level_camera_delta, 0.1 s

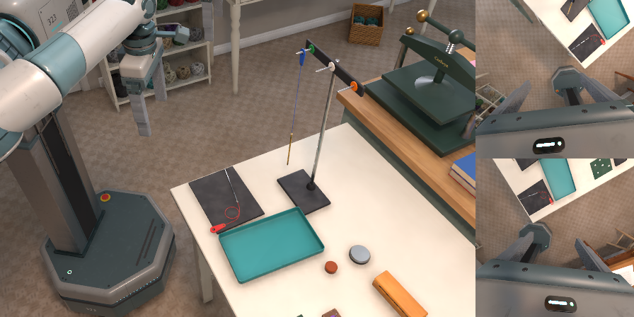R -184 621 720, 1 100 0, -16 0 -99, 109. L -65 636 1132, 0 100 0, -17 0 -99, 128. Camera 1124, 1 73 68, 100 -1 0

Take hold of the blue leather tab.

R528499521502495489490 L500500500500500500500
